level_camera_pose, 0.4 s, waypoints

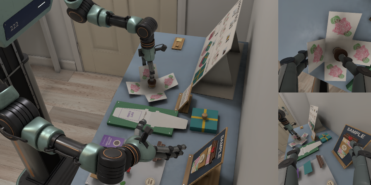R 16 803 634, 55 44 71, 74 13 -66, 126, tips 0 -75 146, 12 74 147, -12 74 147. L -16 984 1150, 0 100 0, 21 0 -98, 66, tips 0 47 146, 12 -37 147, -12 -37 147. Base. Camera 1795, -4 69 72, 100 6 0
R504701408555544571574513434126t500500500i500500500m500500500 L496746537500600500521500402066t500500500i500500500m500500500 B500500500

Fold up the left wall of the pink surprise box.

L497746534500600502521502402033t500483500i500519500m500519500
